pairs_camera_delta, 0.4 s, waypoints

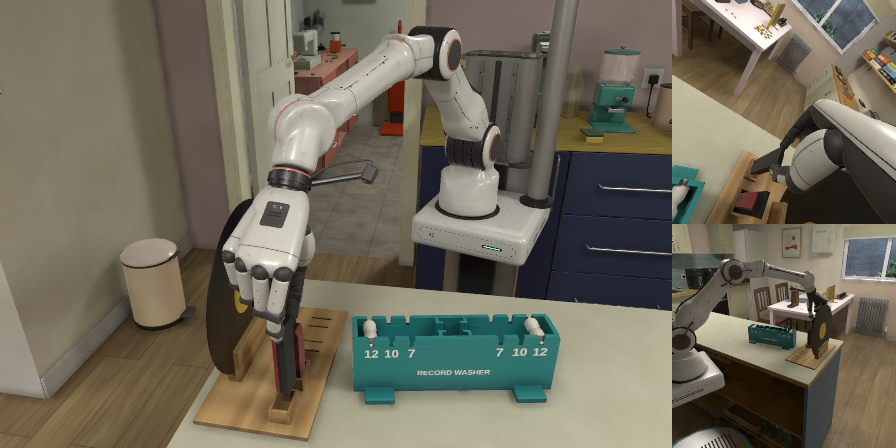R -77 144 784, -3 90 44, -28 41 -87, 18, tips 22 38 176, 21 93 178, 9 62 94, -14 58 83, -30 58 75. Base. Camera 1491, -2 -90 -43

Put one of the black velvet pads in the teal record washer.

position x=+69 y=-66 z=-10 rotation rx=+0.5 ry=+19.9 rz=+5.6 grip=-15 thumb thumb_x=+2 thumb_y=+26 thumb_z=-8 index index_x=+4 index_y=-26 index_z=-8 middle middle_x=+0 middle_y=+2 middle_z=-4 ring ring_x=-1 ring_y=+2 ring_z=-4 little little_x=+0 little_y=+2 little_z=-3 | base forward=+0 left=+0 turn_left=+0.0
